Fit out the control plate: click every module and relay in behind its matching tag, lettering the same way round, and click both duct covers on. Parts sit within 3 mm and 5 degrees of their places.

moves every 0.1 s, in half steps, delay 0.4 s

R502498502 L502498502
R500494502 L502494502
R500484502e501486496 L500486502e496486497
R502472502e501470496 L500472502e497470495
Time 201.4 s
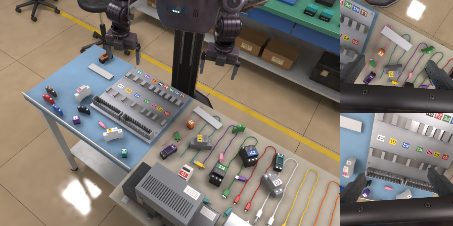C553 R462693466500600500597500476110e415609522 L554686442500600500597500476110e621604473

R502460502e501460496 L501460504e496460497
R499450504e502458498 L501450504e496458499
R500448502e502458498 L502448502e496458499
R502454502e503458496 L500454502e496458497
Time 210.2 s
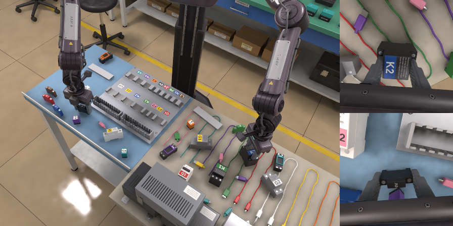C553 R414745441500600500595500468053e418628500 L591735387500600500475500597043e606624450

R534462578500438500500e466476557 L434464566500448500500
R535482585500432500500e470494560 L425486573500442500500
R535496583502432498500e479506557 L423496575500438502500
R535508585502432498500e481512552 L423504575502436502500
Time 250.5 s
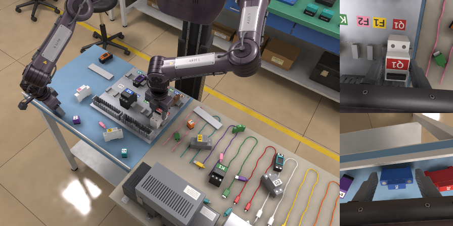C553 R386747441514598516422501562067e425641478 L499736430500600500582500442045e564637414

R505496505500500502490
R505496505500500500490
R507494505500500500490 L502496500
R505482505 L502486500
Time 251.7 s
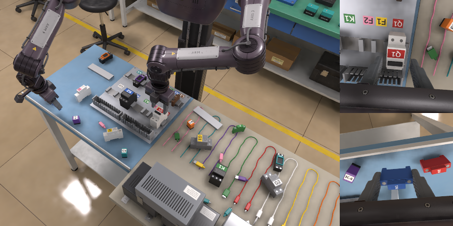C553 R387734441513598515423500564053e417630484 L500724430500600500582500443056e566632412

R607474515500534498500 L609516489500472500500e603504517
R604486519500534498500 L607518491500472500500e601498525
R604492519500534498500 L605518491500470500500
R606498519500536498500 L605516491500470500500
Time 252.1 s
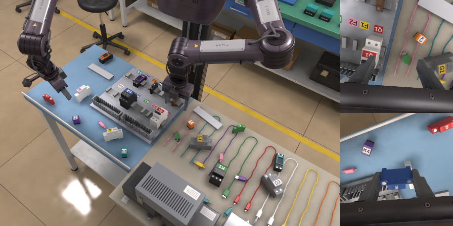C553 R403720444515598513437500577053e406618499 L519717428500600500592500460074e583624409

R607502517500536500500 L607518491500472500500
R607502517500536500500 L607518489500472500500
R607502517500536498500 L607518489500472500500
R604504519500536498500e507514483 L607516491500472500500
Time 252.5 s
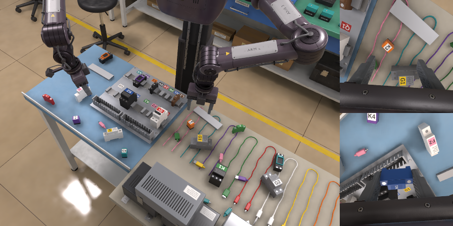C553 R426717448519598508459500591053e403619508 L543721425500600500598500482074e608623415

R603504517500536500500 L603516490500470500500
R603504517500536500500 L590518492500474498500
R602504519500536498500 L576520494500480498500
R600504518500536498500 L549522496500486500500
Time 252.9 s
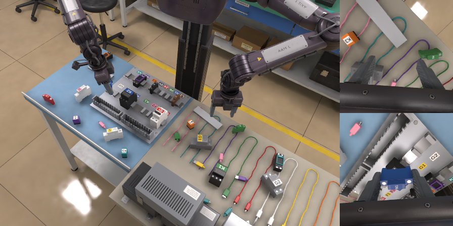C553 R450718452521598503486500599053e403623510 L567725423500600500600500504074e630622429

R602504519500536500500e527528444 L525522498
R602504519500536500500e537532435 L508514501498498500500
R600506518500536500500e545536432
R598512518500536500500e556542430
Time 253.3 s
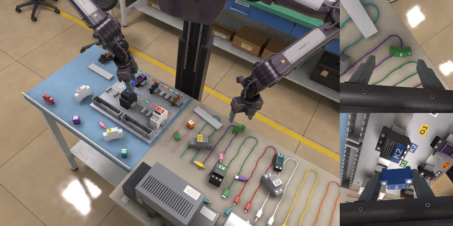C553 R473719455521598497513500599053e405627504 L586730421500600500598500522074e642619444

R596522518500534498500e567546434
R579534515500528498500e560548453
R555542511500520500500
R529540509498512500500
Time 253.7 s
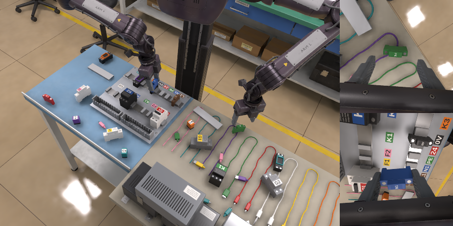C553 R496721459519598492540500592053e413635491 L587732421500600499597500524074e643619446

R509532506
R499518504
hold
L500500502
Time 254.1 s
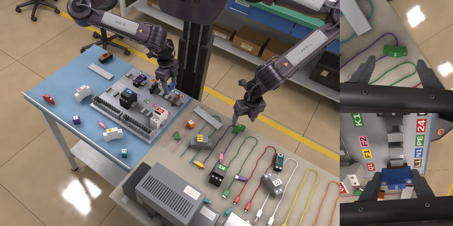C553 R512729461517598488556500583053e427645480 L588732421500600499597500524074e643619446

hold
hold
hold
R498500502 L497498504
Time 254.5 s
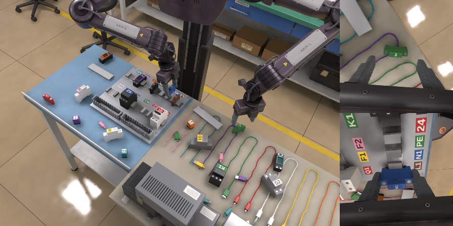C553 R512732462517598488557500582053e428648480 L587732421500600499597500523074e643619446

R494500501 L495498505
R493500503
hold
hold
hold
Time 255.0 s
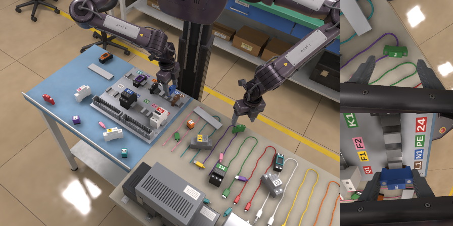C553 R512732461517598488557500582053e428648480 L587732421500600499597500524074e643619445

R500514502
R498528502
R497532504
R497530504
